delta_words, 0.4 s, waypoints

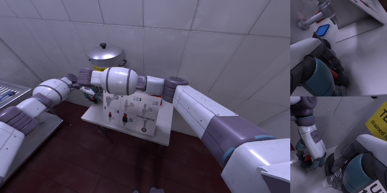R -345 517 519, -2 100 3, -22 -3 97, 8, tips 21 42 153, 35 72 155, 9 68 154. L -462 685 580, -1 100 0, -100 -1 -6, 32, tips 21 -31 153, 34 -84 154, 9 -84 154. Base. Camera 722, 0 74 68, 100 0 0

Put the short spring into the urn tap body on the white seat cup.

R down 10 close 8t502512496i498491497m500496498 L right 0 close 15t502480495i498512497m499509497
